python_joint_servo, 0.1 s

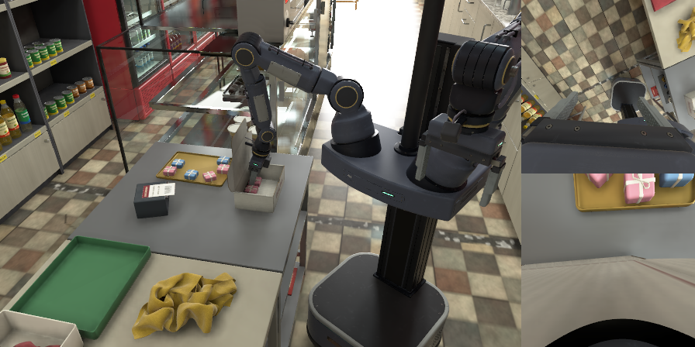R joints 47 51 -24 120 -23 -23 23, 209 -494 727, 13 -21 -97, -85 -53 0, 45. L joints -2 15 -5 72 -19 92 -3, 463 323 1209, 0 0 -100, 0 -100 0, 110. Torso joints 566. Base. Camera 1152 550 1661, -57 -61 -54, -71 70 -3
right.servo_j([0.819, 0.892, -0.427, 2.103, -0.401, -0.398, 0.402])
right.gripper.move(0.045)
left.servo_j([-0.043, 0.269, -0.081, 1.262, -0.328, 1.598, -0.045])
left.gripper.move(0.110)
torso.move(0.566)
base.move(0.000, 0.000, 0.000)

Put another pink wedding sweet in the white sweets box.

right.servo_j([0.818, 0.891, -0.426, 2.103, -0.401, -0.396, 0.402])
right.gripper.move(0.060)
